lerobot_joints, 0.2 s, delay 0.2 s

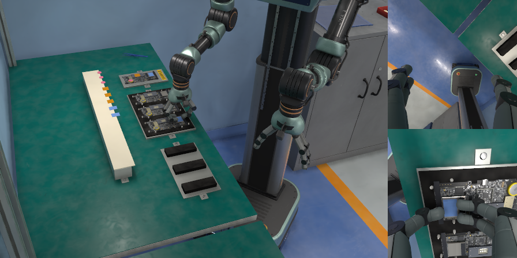R joints -19 1 102 -1 -81 40, 310 -247 12, 3 -2 -100, 77 -64 4, 17, tips 0 -20 130, 12 14 131, -12 14 131. L joints 21 -4 93 -4 -114 90, 514 216 202, 0 0 -100, 0 -100 0, 126, tips 0 75 145, 12 -74 147, -12 -74 147. Torso joints 904. Base. Camera 1459 432 1004, -70 -37 -61, -49 87 4
{"right_j1.pos": -19.5, "right_j2.pos": 0.8, "right_j3.pos": 102.4, "right_j4.pos": -0.6, "right_j5.pos": -80.8, "right_j6.pos": 40.0, "right_grip.pos": 14, "right_thumb_x.pos": 0.0, "right_thumb_y.pos": -20.2, "right_thumb_z.pos": 129.5, "right_index_x.pos": 11.5, "right_index_y.pos": 13.8, "right_index_z.pos": 130.9, "right_middle_x.pos": -11.5, "right_middle_y.pos": 14.2, "right_middle_z.pos": 130.7, "left_j1.pos": 20.7, "left_j2.pos": -3.7, "left_j3.pos": 92.8, "left_j4.pos": -3.8, "left_j5.pos": -113.6, "left_j6.pos": 89.8, "left_grip.pos": 100, "left_thumb_x.pos": 0.0, "left_thumb_y.pos": 75.1, "left_thumb_z.pos": 145.4, "left_index_x.pos": 11.5, "left_index_y.pos": -74.1, "left_index_z.pos": 146.5, "left_middle_x.pos": -11.5, "left_middle_y.pos": -74.1, "left_middle_z.pos": 146.5, "t1.pos": 904.2, "forward.pos": 0.0, "left.pos": 0.0, "turn_left.pos": 0.0}

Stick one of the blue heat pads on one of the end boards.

{"right_j1.pos": -19.6, "right_j2.pos": 0.5, "right_j3.pos": 102.5, "right_j4.pos": -1.0, "right_j5.pos": -80.9, "right_j6.pos": 40.0, "right_grip.pos": 18, "right_thumb_x.pos": 0.0, "right_thumb_y.pos": -21.8, "right_thumb_z.pos": 129.6, "right_index_x.pos": 11.5, "right_index_y.pos": 18.8, "right_index_z.pos": 130.7, "right_middle_x.pos": -11.5, "right_middle_y.pos": 17.2, "right_middle_z.pos": 130.7, "left_j1.pos": 20.7, "left_j2.pos": -3.7, "left_j3.pos": 92.9, "left_j4.pos": -3.8, "left_j5.pos": -113.6, "left_j6.pos": 89.8, "left_grip.pos": 100, "left_thumb_x.pos": 0.0, "left_thumb_y.pos": 75.2, "left_thumb_z.pos": 145.4, "left_index_x.pos": 11.5, "left_index_y.pos": -74.1, "left_index_z.pos": 146.5, "left_middle_x.pos": -11.5, "left_middle_y.pos": -74.1, "left_middle_z.pos": 146.5, "t1.pos": 904.2, "forward.pos": 0.0, "left.pos": -0.1, "turn_left.pos": 0.0}
